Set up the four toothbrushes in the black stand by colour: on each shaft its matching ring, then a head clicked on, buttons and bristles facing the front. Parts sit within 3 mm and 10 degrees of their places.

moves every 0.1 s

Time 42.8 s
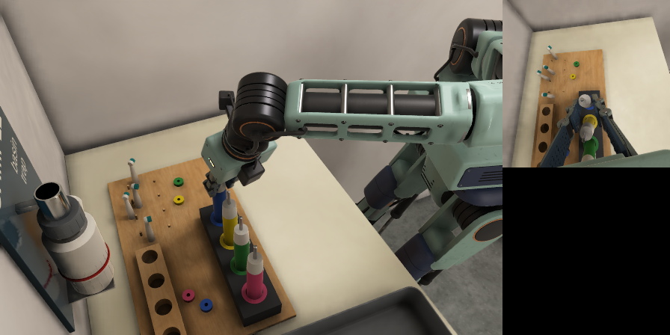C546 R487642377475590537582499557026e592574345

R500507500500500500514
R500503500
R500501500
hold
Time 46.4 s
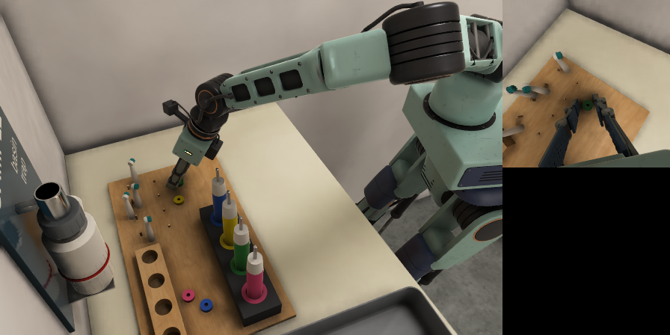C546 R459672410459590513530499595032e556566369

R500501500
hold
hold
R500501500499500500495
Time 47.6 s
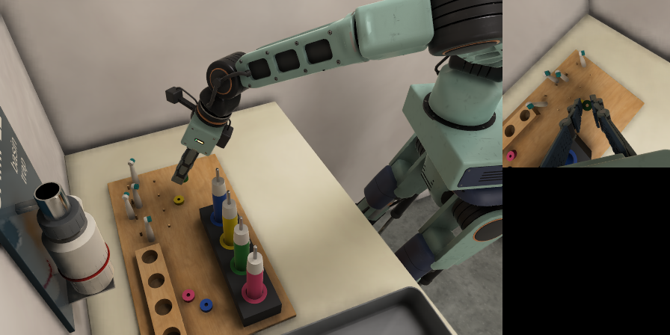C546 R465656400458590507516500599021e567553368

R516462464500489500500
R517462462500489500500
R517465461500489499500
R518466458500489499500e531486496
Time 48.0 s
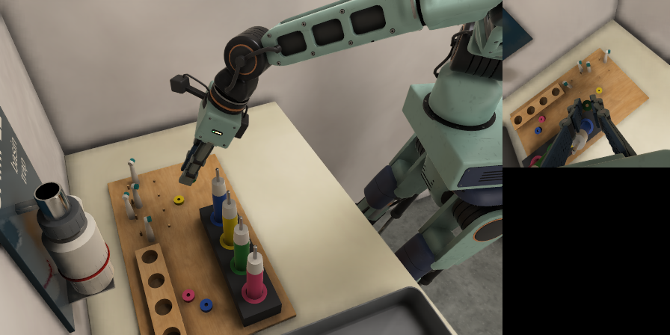C546 R473640384457590499499500600021e582543367

R520469458500489500500e531488496
R523471459500490500500
R526473460500490500500
R527478462500490500500
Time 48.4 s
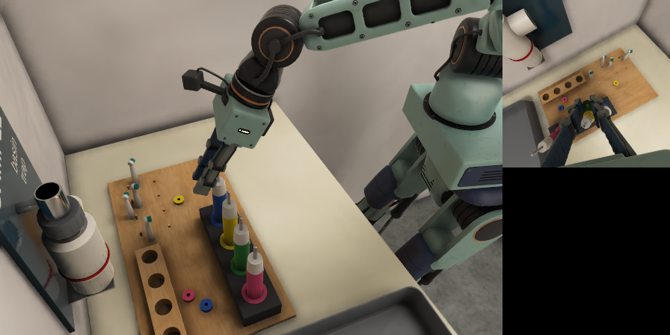C546 R483627366457590493483499599021e596537366

R529483466500491499500
R529488471500492499500
R525494478499494500500
R519500484499495500500
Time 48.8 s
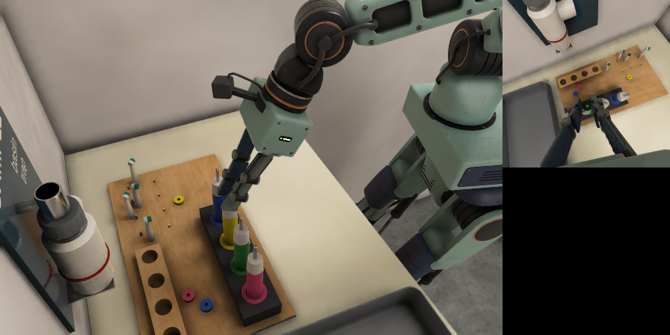C546 R495621353459590488471500596021e608533368

R511505491
R504509497500499499500
R500509500
R499506501
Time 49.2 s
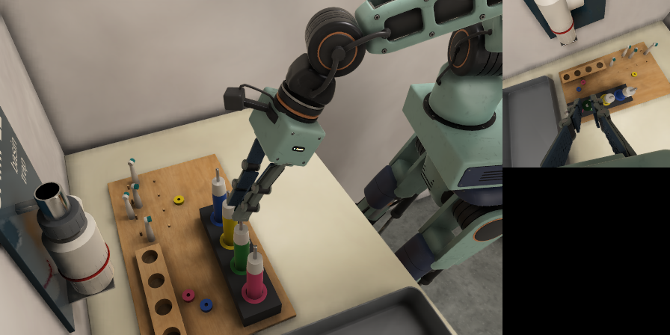C546 R498624351460590487469500595021e609533368

R500503500
hold
hold
hold
R499502500
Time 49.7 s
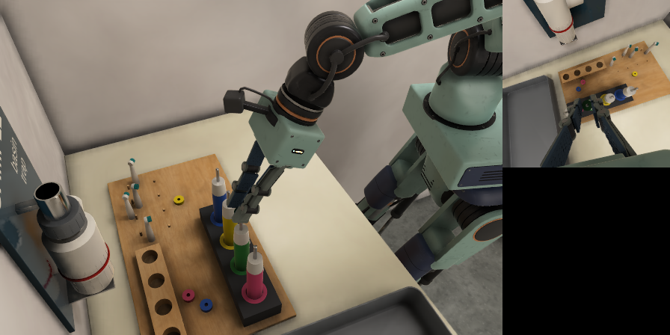C546 R498625351460590487469500595021e608533368

R499505501
R499509501
R500512501
R500516500
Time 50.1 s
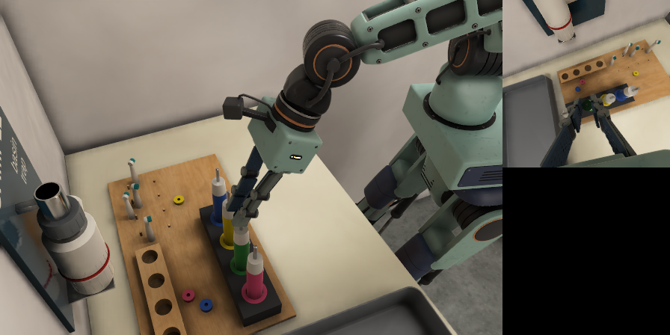C546 R497628351460590487469500595021e607534367

R500518500
R500515500
R500509500500500501511
hold
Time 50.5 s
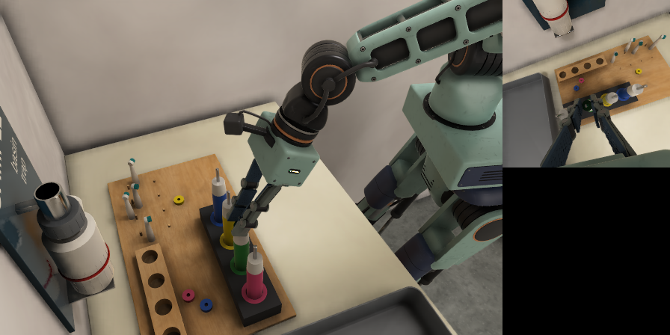C546 R497634351459590486469500595021e605535366

hold
R500501500
hold
R500500500
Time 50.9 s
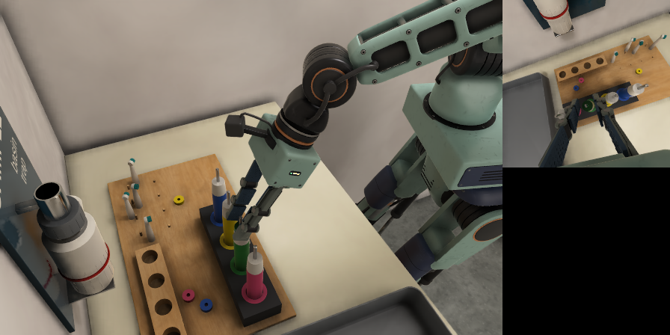C546 R497635351459590487469500595032e605535366

hold
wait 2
R491507497501501498500
R482514494502501495500
R474521491502502494500
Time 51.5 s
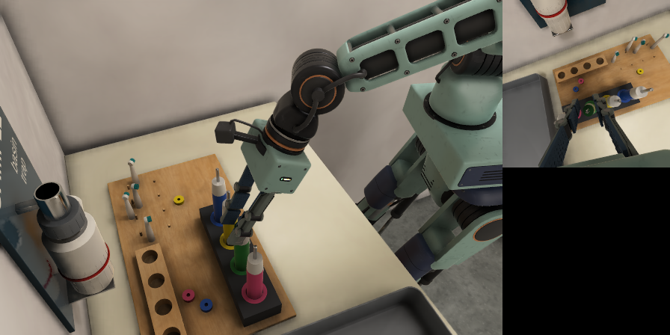C546 R494638349462592488470499595032e601540363

R472525488501503493500
R472530486502503493500
R472532485502503493500
R475532486501503494500
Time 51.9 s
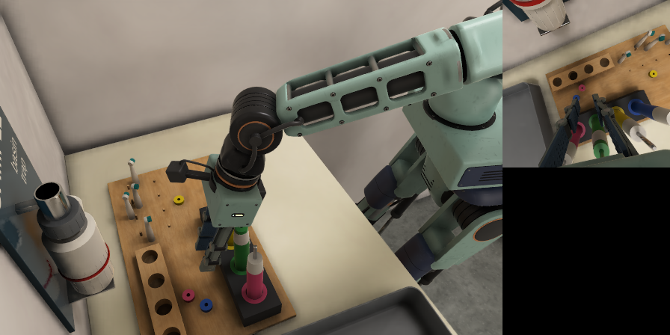C546 R481650344472596494474499597032e583555356

R478533488501503494500
R483533489500502495500
R488529492500502497500
R495519496
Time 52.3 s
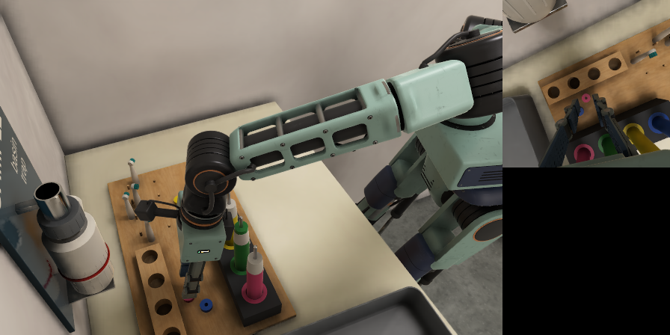C546 R474663340479598496478499597032e570570356

R498511498
hold
hold
hold
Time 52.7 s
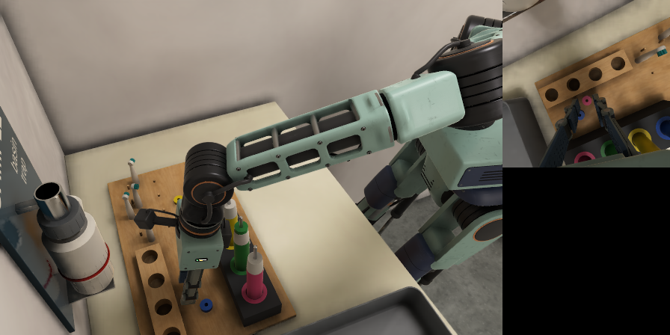C546 R473667339479598496478499598032e570572355

R501506500
R501512500499500499500
R500513500
R500510500500500500485
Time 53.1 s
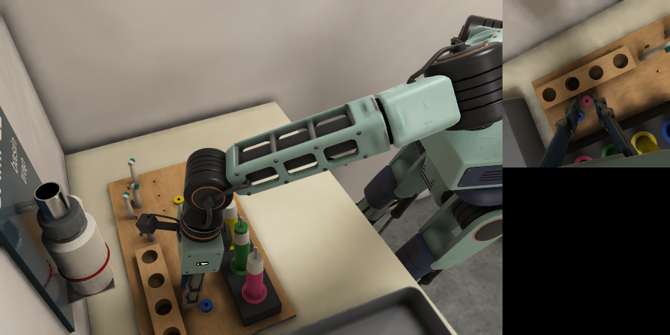C546 R473671339480598495478501598032e569573355

R500505500
R500502500
hold
hold
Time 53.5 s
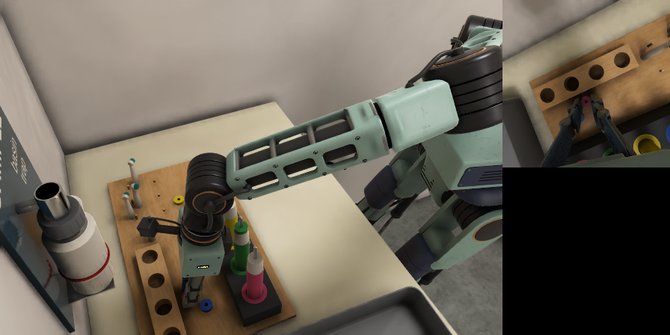C546 R473672339480598495478500598021e569574355

R505490498500496500495
R510478497500492500500
R514467495500489500500
R517463494500487500500
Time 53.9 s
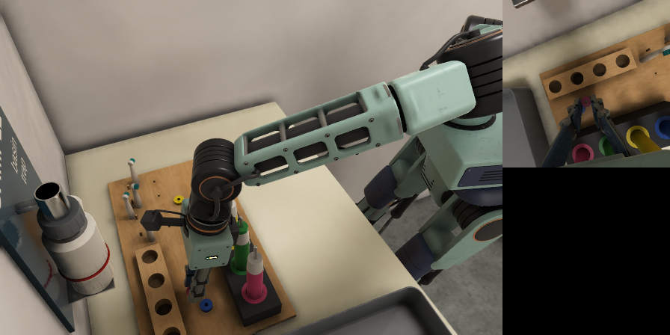C546 R477664338480598493468500595021e573567356

R519459494501485500500
R521456494501485499500
R522454494500484499500
R523455495500483499500e519471511
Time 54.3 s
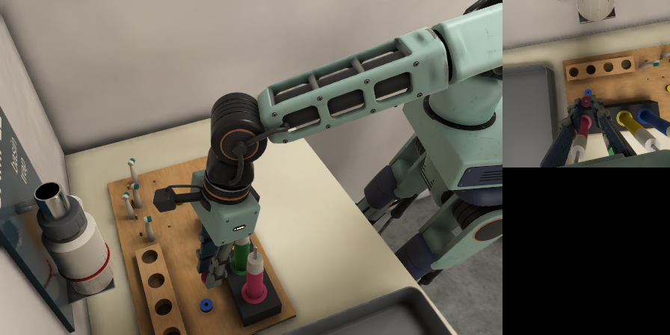C546 R486645335482598489447500585021e581552359

R524457497500483499500
R524460499501484499500
R524464502500485500500
R524471505500486500500
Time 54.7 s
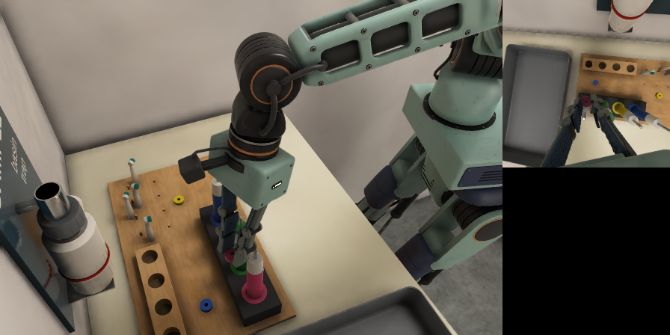C546 R497627335485598485428500569021e590540366

R521481507500488499500
R517490507501490499500
R510501505
R504508502
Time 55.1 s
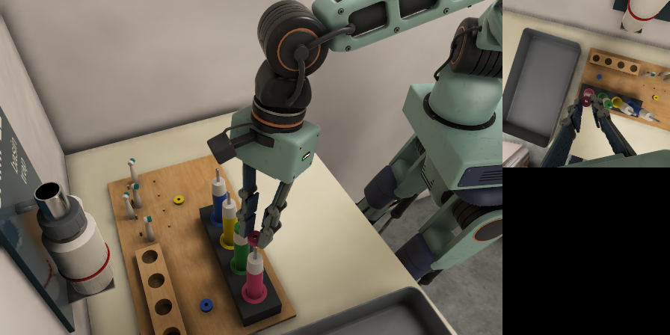C546 R504622338488598483419500559021e595534370

R500508499
R499506499
hold
R500502500
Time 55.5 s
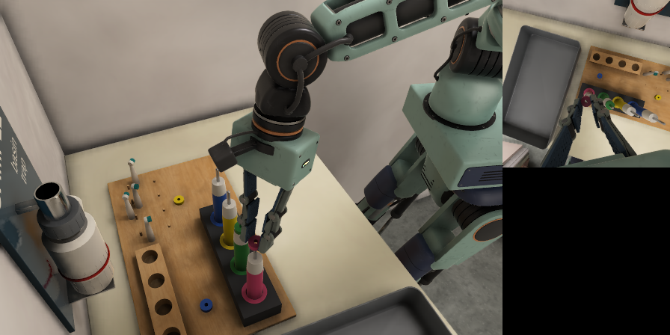C546 R504625337488598484419500559021e594534370

hold
hold
hold
R500502501
R499504502500499500500
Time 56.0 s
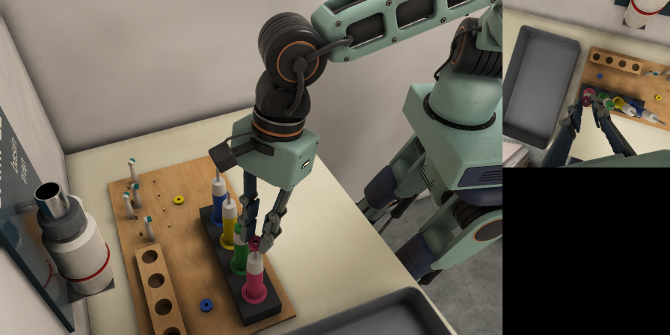C546 R504625337488598484419500559021e594534370

R499508502
R500512501
R500516500
R500517500
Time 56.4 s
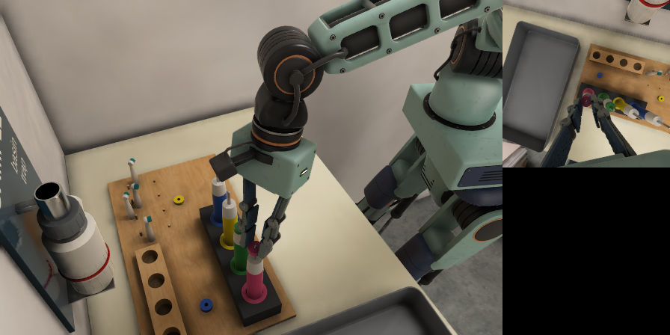C546 R504630338488598484419500558021e593536369

R500515500
R500509500500500500511
R500504500
hold
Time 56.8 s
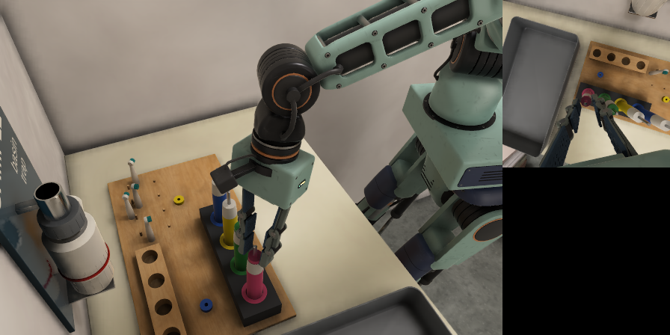C546 R504635338488598484419500558032e592537368

hold
hold
hold
R496495492499496501500
R491492484498492501500
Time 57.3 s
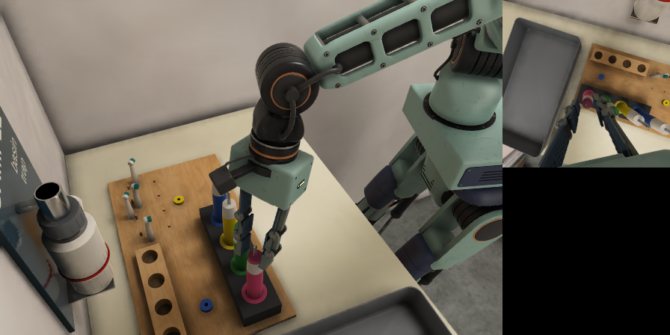C546 R503633335488598482416500555032e592537368

R485497481498488501500
R480506483498486501500
R476517489498484501500
R474525494497482501500
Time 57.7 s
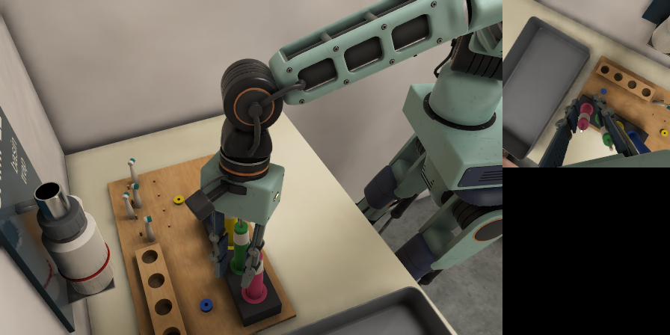C546 R494638329492597478406500535032e582543367

R473532500496481501500
R475536505496482501500
R478539509496483501500
R483540510497484501500e471525505
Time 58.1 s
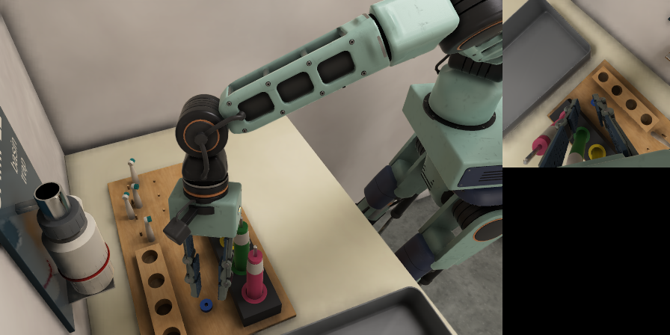C546 R484654332498596472400501508032e566553369

R489537509497486501500
R495532507498490501500
R498521505499495501500
R500513502
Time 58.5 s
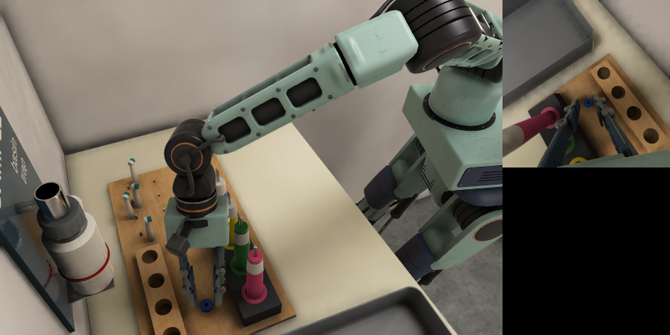C546 R481666334501595469400500495032e558561371

hold
R500502500500500500500
hold
hold
R500506501
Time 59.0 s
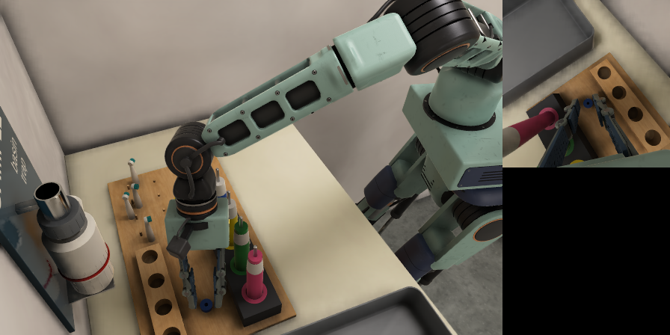C546 R481667334501595469400500495032e557561371

R500512501
R500513501
R499509500500500500485
R499505500
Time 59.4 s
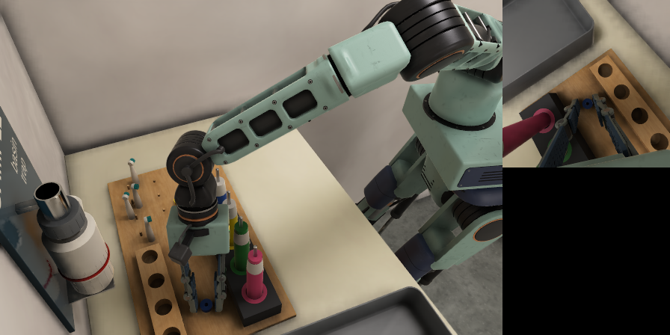C546 R481671334502595469400500495032e556564370

R500503500
hold
hold
R498491504500504500494
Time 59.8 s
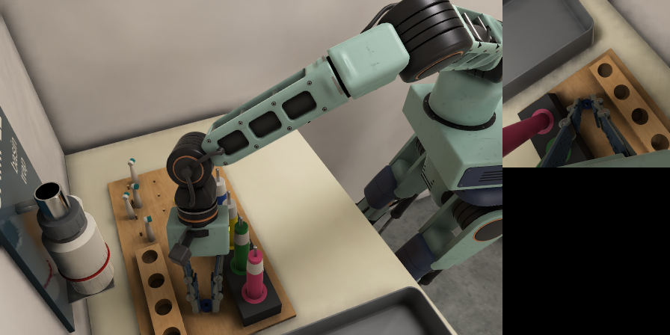C546 R481672334501595469400500495022e556564370

R496479509500508500500
R494463516500511500500
R495455522500513500500
R495452526500515500500
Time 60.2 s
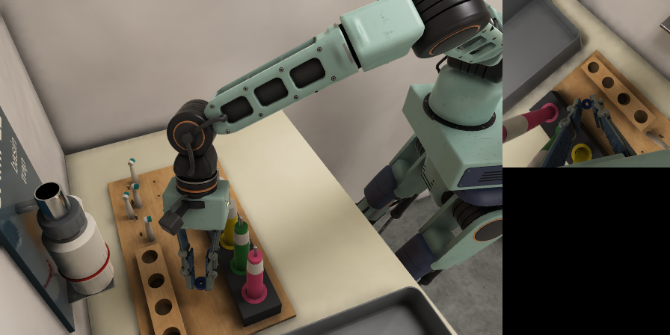C546 R479658341496595469401499511022e560554373

R497453530501516499500
R499455534501517499500
R502457536500517500500
R505459539500517500500e522473512
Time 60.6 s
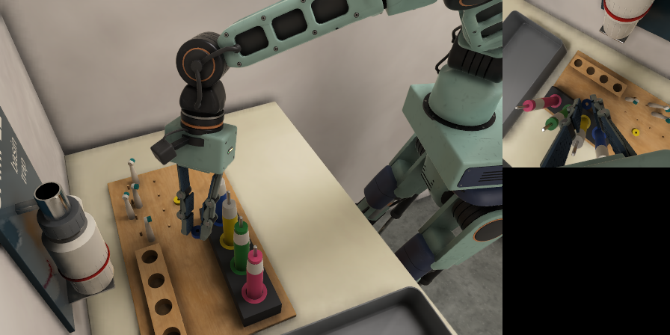C546 R479638355488595471407500536022e569541379

R507462541500516499500e522475512
R511467540500515499500
R513472538501513499500
R513482531501511499500
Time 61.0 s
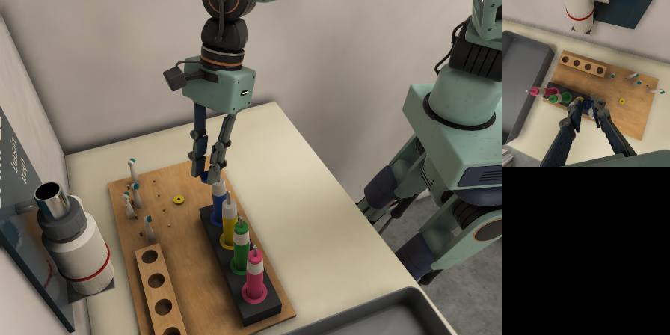C546 R483623373482595474417500556022e579530385

R510493522501509499500
R505503511501505500500
R501508503
R500508500
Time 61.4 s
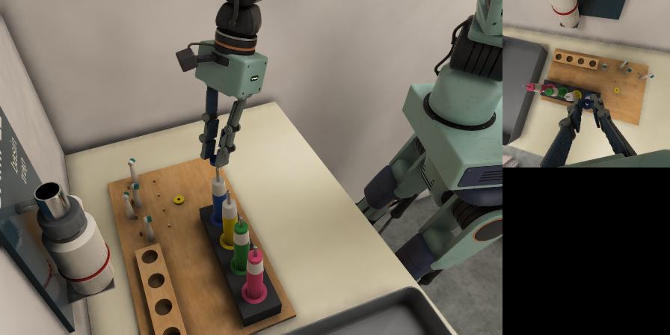C546 R486623379480595476422500563022e582527387

R500506500
R500504500
hold
hold
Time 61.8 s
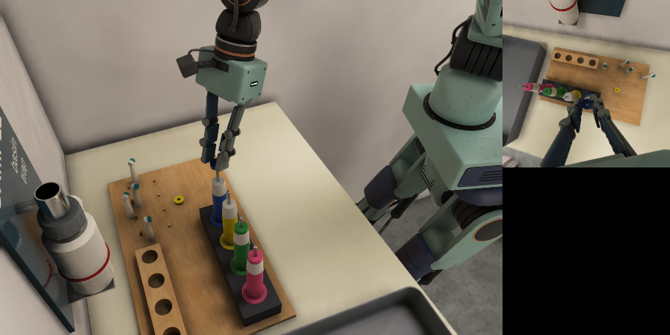C546 R486625379480595476422500563022e581528386

hold
R500502500
R500505500
R500509500
R500512500
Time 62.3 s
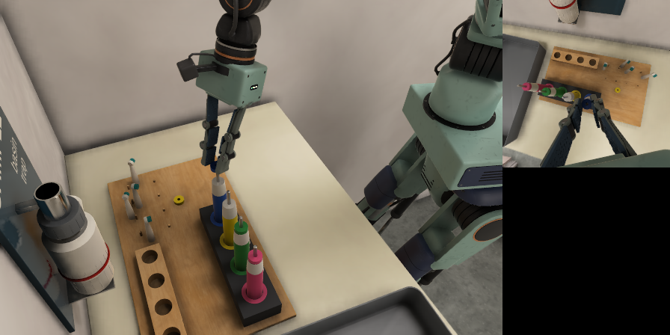C546 R486627379480595476422500563022e581528386

R500516500
R500517500
R501514500
R500510500500500500511
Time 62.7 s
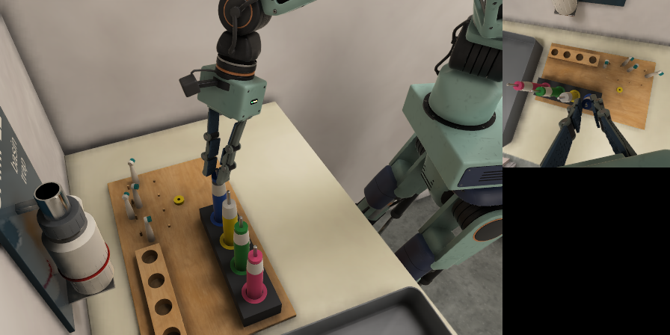C546 R486634379480595476422500563022e578530385

R500505500
hold
hold
hold
hold
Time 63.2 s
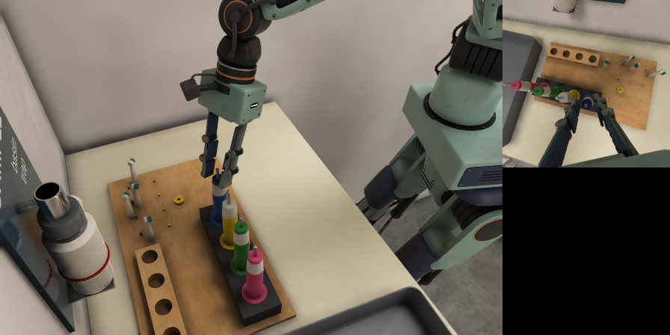C546 R486635379480595476422500563033e578530385

R493501492499503500500
R485503484498507501500
R477508487498510502500
R471513495498512502500e485519487
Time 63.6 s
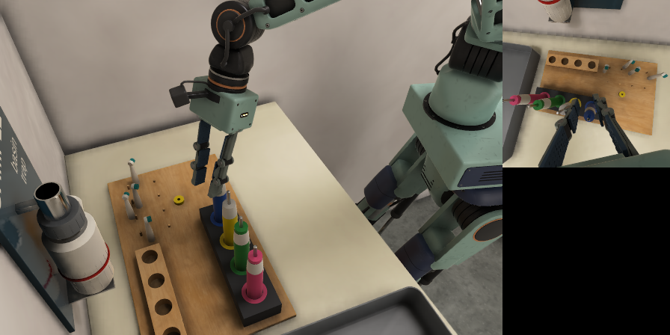C546 R480636374477594476428501570033e575534382

R468520508498513503500
R469526517498513503500
R474529525498513503500
R478533530498513504500
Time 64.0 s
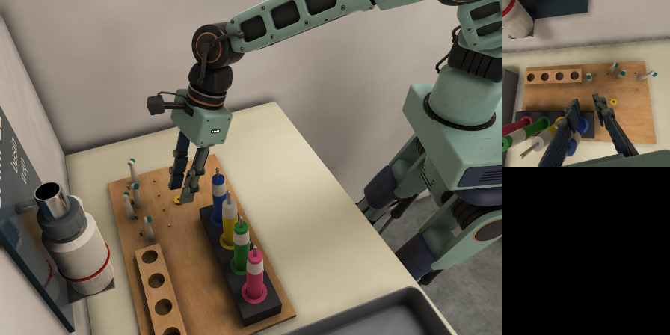C546 R468647380470593478443501582033e565543379

R483534532498513504500
R488534532499512503500
R491530529499510503500
R494525522499508503500
